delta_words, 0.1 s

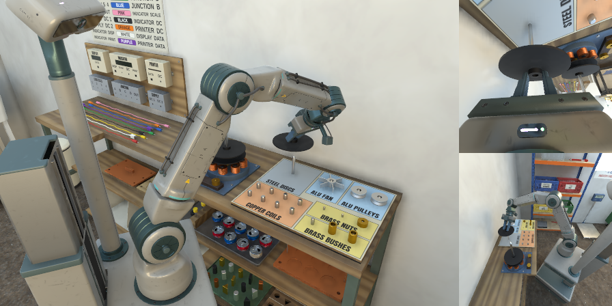R 200 507 995, -33 77 55, -87 -1 -50, 28. Base. Camera 668, -2 49 87, 100 4 0

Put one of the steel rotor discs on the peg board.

R right 8 down 24 near 3 tipaway 0 close 12 B500500500
